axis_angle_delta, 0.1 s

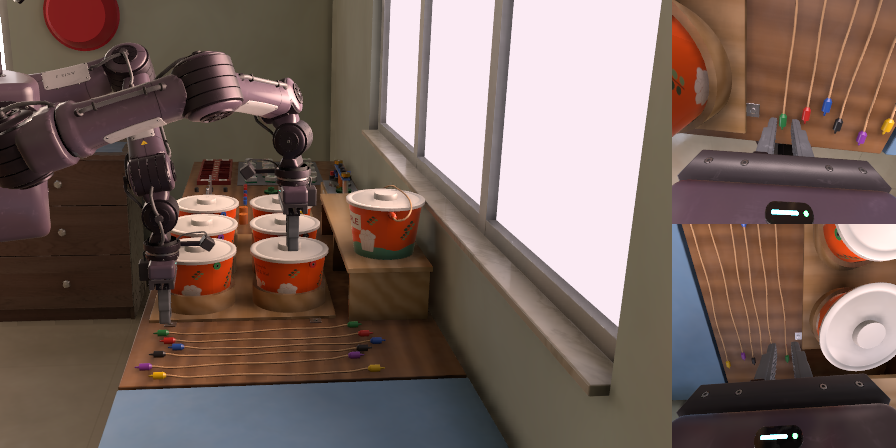R 568 -176 188, 0 0 -100, 37 93 0, 20. L 334 -83 46, 0 0 -100, -37 -93 0, 20. Base. Camera -90 -1449 644, 49 83 -28, 86 -51 2

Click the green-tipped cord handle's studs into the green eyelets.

right position: 0.0 0.0 0.0
left position: 0.1 0.0 -0.4
base: 0.0 0.0 0.0
